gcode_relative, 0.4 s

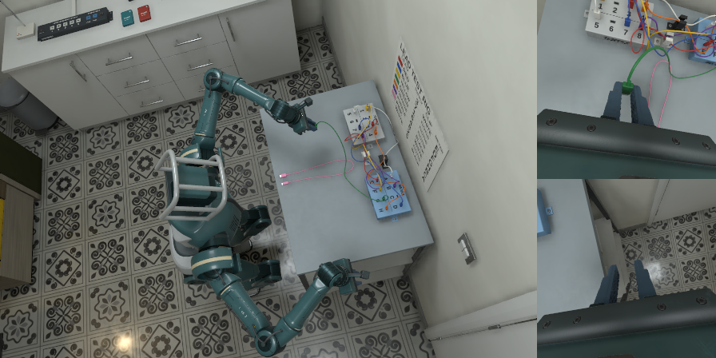R 521 -358 171, 43 0 -90, -1 -100 -1, 25. L 517 268 180, 54 -1 -84, -1 -100 0, 15. Base. Camera 405 -599 1699, -7 41 -91, 97 -19 -16

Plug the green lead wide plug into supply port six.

T2 G91 G1 X81.4 Y48.3 Z-37.8 A-0.4 B-14.8 C0.3 S0.0
